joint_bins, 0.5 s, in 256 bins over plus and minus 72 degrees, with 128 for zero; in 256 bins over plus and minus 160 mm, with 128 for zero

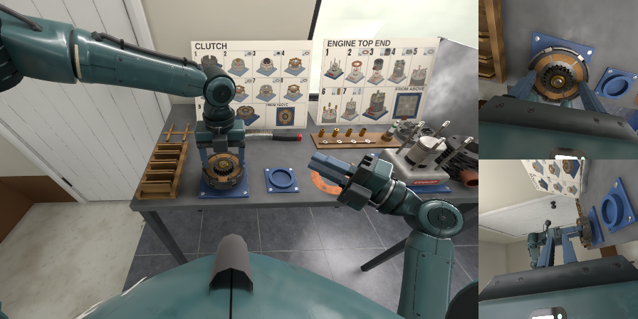R joints -10 5 24 134 87 -71 38, 388 -182 137, 65 76 1, 0 1 -100, 16. L joints 111 14 -118 91 113 -68 69, 455 30 71, -1 0 -100, 1 -100 0, 82. Torso joints 326. Base. Camera 108 -2 436, 70 -2 -71, -3 -100 0

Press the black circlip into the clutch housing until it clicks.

128 128 128 128 128 128 128 36 128 128 128 128 128 128 128 191 127 128 128 128
